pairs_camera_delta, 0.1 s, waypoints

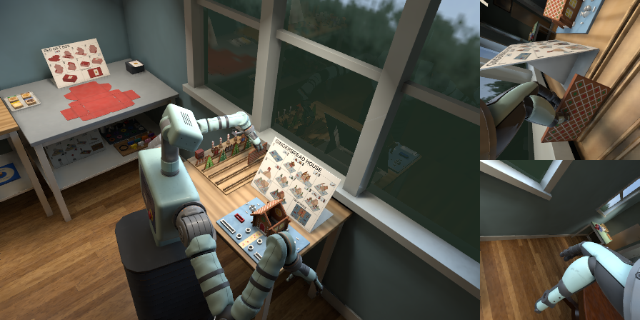R 208 411 1120, -5 77 64, 93 26 -24, 81, tips 13 -10 103, 18 89 104, 3 90 105. L 100 -61 1936, 21 59 78, -65 -51 56, 3, tips 12 -33 105, 18 -49 106, 3 -49 107. Base. Camera 1297, 5 -77 -64

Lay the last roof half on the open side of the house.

R: position x=+0 y=+0 z=+0 rotation rx=+0.0 ry=-0.3 rz=+0.3 | L: position x=-18 y=-25 z=-34 rotation rx=-0.2 ry=-0.3 rz=+0.2 grip=-3 thumb thumb_x=-1 thumb_y=-8 thumb_z=-3 index index_x=+0 index_y=+3 index_z=-1 middle middle_x=+1 middle_y=+5 middle_z=-2 | base forward=+0 left=+0 turn_left=+0.0
